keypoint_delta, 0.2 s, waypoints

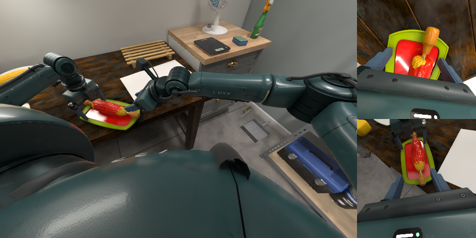R -163 313 311, -78 57 23, 29 0 96, 64. L -391 412 372, -5 100 1, 29 0 96, 110. Camera 441, 0 80 60, 100 0 0

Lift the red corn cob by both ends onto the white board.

R500501501499499500499499500 L506508500506499506501501498
